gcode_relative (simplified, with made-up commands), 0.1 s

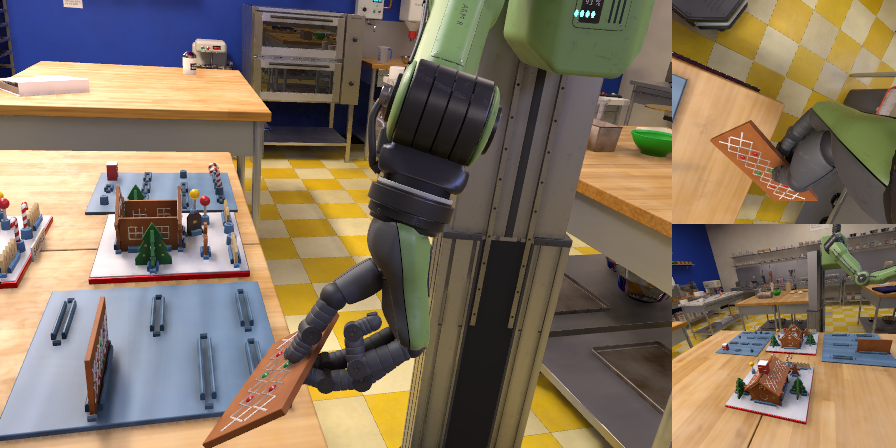R 608 -376 199, 18 -77 -61, 14 63 -76, 1, tips 15 37 124, 23 53 125, 7 53 125, -10 43 55. Base. Camera 994 -369 471, -93 2 -36, -1 100 8

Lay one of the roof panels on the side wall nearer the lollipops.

G91 G1 X0.0 Y0.0 Z0.0 A0.0 B0.0 C0.0 S0.0
M100 (base) 0.0 0.0 -2.2
